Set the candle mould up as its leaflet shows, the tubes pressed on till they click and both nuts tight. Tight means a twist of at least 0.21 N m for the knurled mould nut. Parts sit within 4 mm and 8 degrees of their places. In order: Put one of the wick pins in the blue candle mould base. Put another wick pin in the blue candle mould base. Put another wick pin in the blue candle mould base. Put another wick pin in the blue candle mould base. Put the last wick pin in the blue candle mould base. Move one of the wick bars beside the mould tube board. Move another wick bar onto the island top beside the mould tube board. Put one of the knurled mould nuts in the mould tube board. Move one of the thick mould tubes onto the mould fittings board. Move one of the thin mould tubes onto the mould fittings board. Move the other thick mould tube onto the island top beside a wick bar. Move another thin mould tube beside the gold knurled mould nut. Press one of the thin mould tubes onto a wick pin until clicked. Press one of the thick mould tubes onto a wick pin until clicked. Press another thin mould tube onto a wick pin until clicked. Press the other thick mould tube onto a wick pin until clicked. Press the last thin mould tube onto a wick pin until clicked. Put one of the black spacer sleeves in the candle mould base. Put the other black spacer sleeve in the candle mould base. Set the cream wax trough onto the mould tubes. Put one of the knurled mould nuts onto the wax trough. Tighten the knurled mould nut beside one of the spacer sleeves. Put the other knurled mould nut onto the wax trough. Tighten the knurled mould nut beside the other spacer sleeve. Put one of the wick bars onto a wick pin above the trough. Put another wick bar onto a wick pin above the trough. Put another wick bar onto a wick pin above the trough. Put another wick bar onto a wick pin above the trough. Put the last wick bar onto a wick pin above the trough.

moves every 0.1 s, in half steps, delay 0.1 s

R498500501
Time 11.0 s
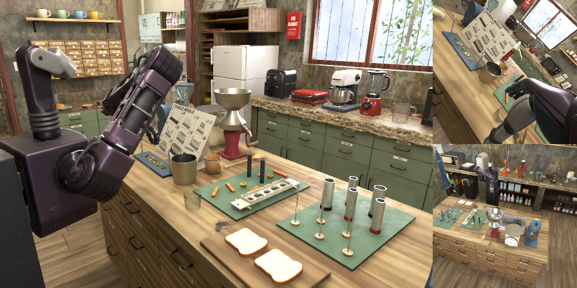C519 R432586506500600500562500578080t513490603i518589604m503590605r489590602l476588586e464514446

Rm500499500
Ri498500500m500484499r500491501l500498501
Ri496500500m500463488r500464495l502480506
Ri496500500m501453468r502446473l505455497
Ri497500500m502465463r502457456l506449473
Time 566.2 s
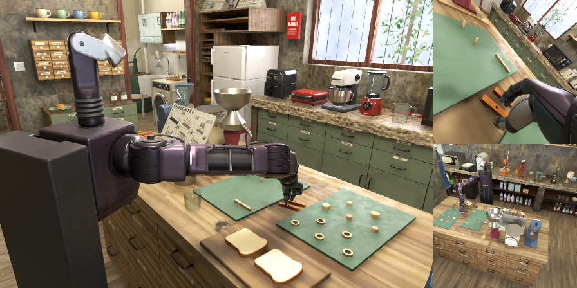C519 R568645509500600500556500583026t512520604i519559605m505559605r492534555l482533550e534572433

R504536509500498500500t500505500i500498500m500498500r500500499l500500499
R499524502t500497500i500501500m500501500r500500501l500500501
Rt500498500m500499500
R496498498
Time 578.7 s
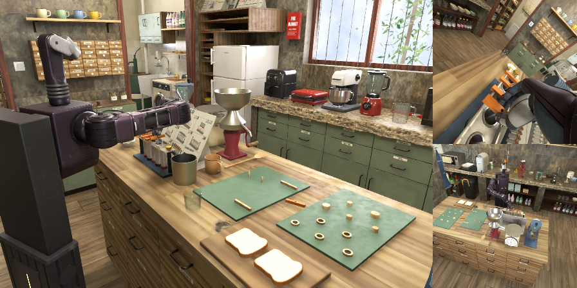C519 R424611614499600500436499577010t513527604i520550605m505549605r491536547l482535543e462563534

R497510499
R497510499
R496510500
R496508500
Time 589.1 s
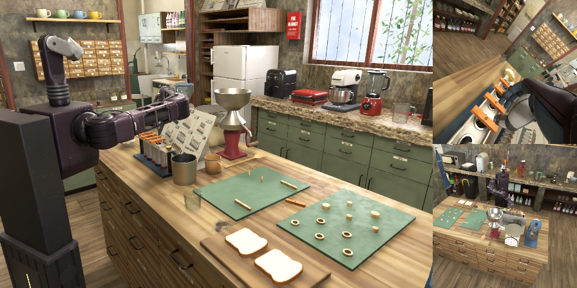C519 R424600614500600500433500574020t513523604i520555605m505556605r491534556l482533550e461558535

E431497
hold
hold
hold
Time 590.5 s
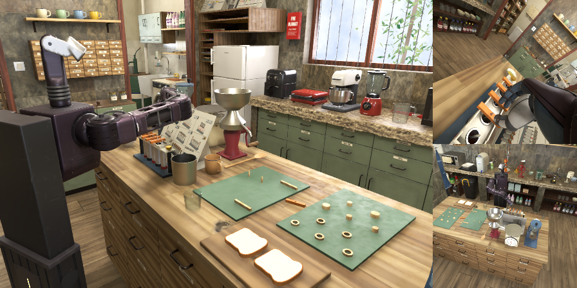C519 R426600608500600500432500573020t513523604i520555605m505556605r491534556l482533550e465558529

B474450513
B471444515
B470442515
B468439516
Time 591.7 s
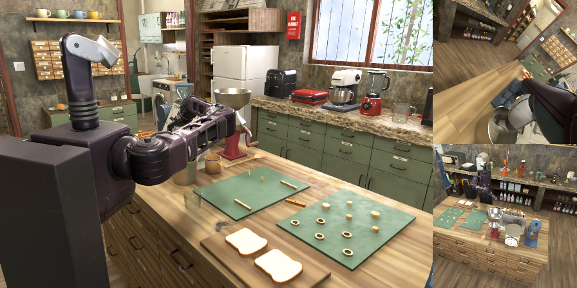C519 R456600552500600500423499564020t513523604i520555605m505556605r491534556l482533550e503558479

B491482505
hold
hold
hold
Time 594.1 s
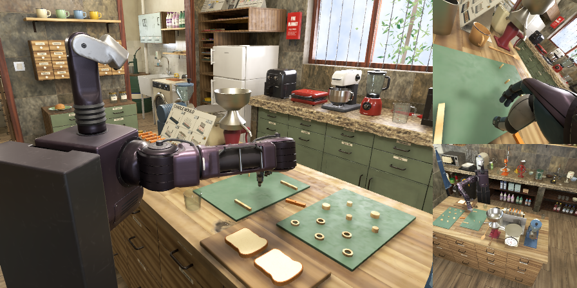C519 R544632522499600500522500598027t513519604i520559605m506559605r491534556l482533550e538569436

R613542467501544498500e498518503
R606540472500542497500
R582532477500532497500
R558520484501522498500
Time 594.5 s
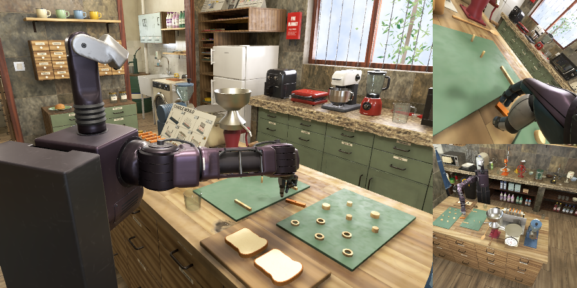C519 R567641516499600500549500587027t513519604i520559605m506559605r491534556l482533550e538573435

R531510490501514498500
R513504495
hold
hold
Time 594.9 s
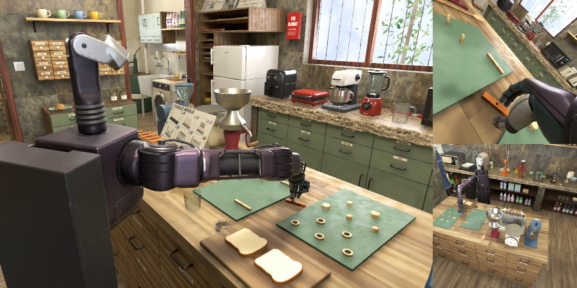C519 R576644514500600500559500581027t513519604i520559605m506559605r491534556l482533550e537576437

hold
hold
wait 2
R505498518500498500500
R511500532500496500500
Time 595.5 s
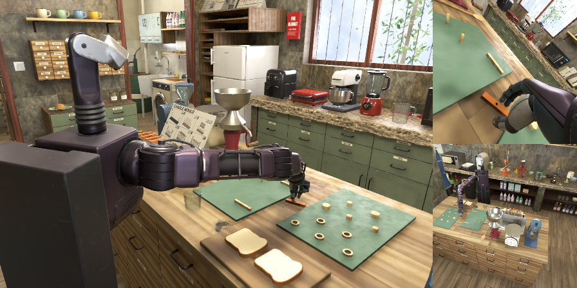C519 R576644514500600500558500581027t513519604i520559605m506559605r491534556l482533550e537576437

R510502531500496500500
hold
R500498503
R500496497
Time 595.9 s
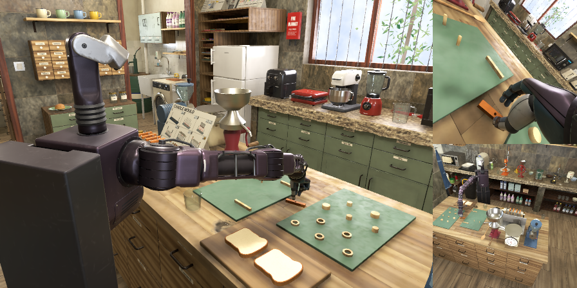C519 R578645519500600500557500582027t513519604i520559605m506559605r491534556l482533550e533579445

hold
hold
hold
hold
R497512498498500499500
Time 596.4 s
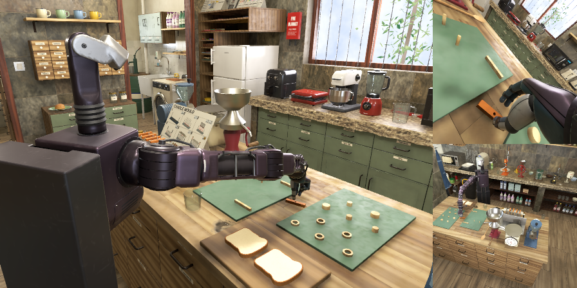C519 R578645519500600500557500582027t513519604i520559605m506559605r491534556l482533550e532579445

R497528498
R496536499
R496532499
R497518498
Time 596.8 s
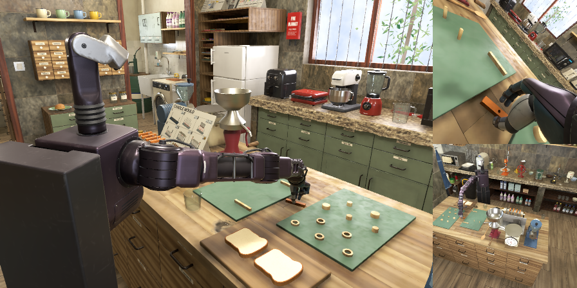C519 R578650519500600500557500582027t513519604i520559605m506559605r491534556l482533550e530582447

hold
hold
hold
Rt500505500i500496500m500495500
hold
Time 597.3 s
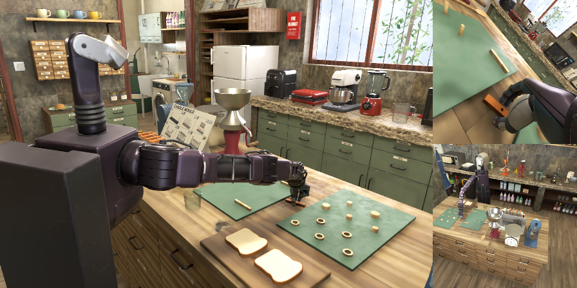C519 R578652519500600500557500582027t513519604i520559605m506559605r491534556l482533550e529584448

R496498499m500495500
Rt500504500i500496500m500495500
Ri500496500m500495500
Rt499504500i500496500m500495500
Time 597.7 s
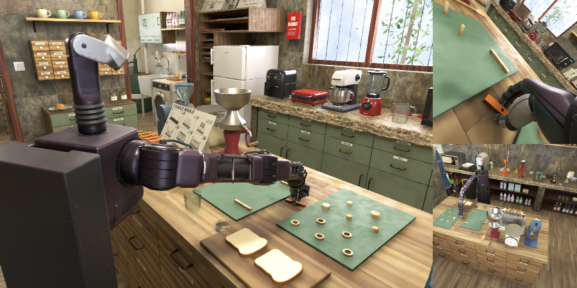C519 R578652519500600500557500582017t513524604i520555605m506553605r491534556l482533550e529584448

R497498498t499504500i500496500m500495500
Rt500499500i500496500m500499500
Rt500501499i500499500m500498499
Rt500507498m499497498r500500499l500500499
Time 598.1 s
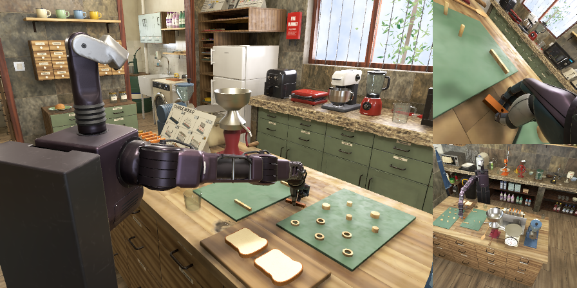C519 R578652519500600500557500582012t513526605i520550605m506550606r491534556l482533550e529584448

Rt501512497i499498499m499495498r500500497l500500498
Rt501513497i499496499m500495498
Rt501511497m500494498l501500498
Ri499495498r500500498l501501498
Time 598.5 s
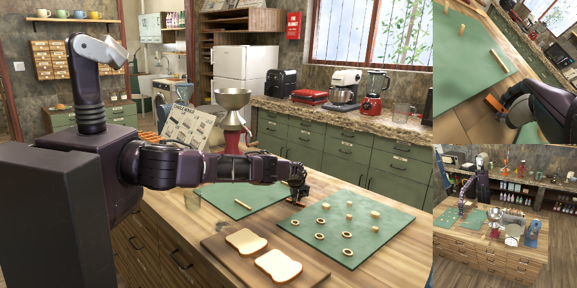C519 R578652519500600500557500582010t513528604i520551605m505550606r491534553l482533548e529584448

Rr500500498
Rr500500498l500500498
hold
R497494498t500510497r500500498l500500498
R497474500
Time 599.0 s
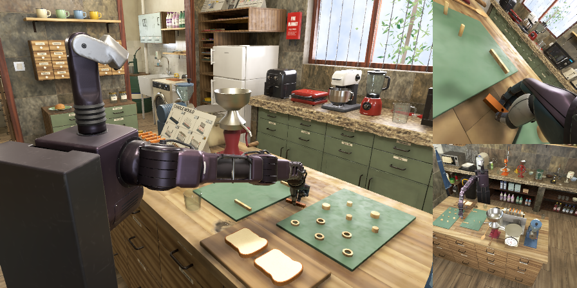C519 R578652519500600500557500582010t513528604i520551605m505549606r491533551l482533546e529584448

R498448499
R497426498r500501498l500501498
R495418497e526444474
R497426498
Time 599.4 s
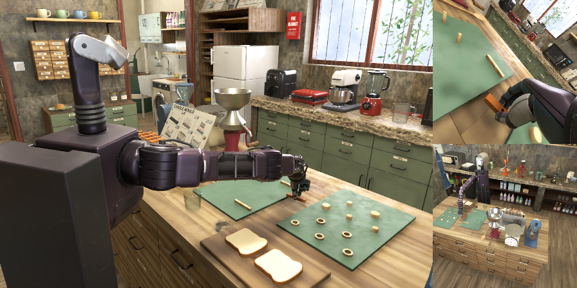C519 R578644519500600500557500582010t513528604i520550605m505550606r492534549l482534544e533579445

R497442498
R497466498r500501499
R496484499
R498496499502500501500
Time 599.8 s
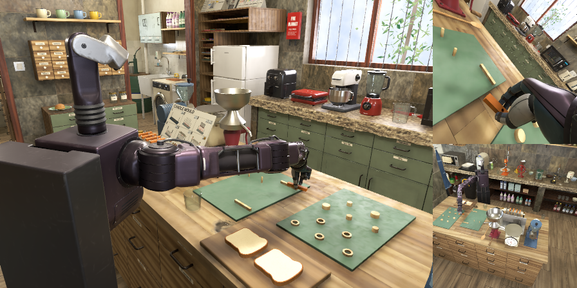C519 R578633519500600500557500582010t513528604i520550605m505550606r492535548l482535543e535572442

hold
hold
hold
E509501
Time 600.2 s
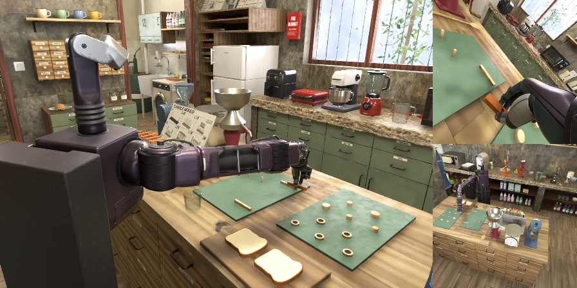C519 R578632519500600500557500582010t513528604i520550605m505550606r492535547l482535543e535572441

E532501
E565501
R496498499 E595501
E611501
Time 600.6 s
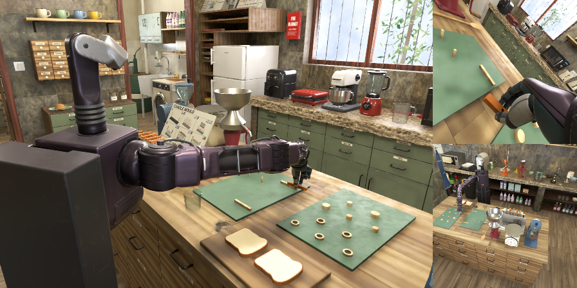C519 R578632519500600500557500582010t513528604i520550605m505550606r492535547l482535543e535572441

E607501
E583501
E549501
hold
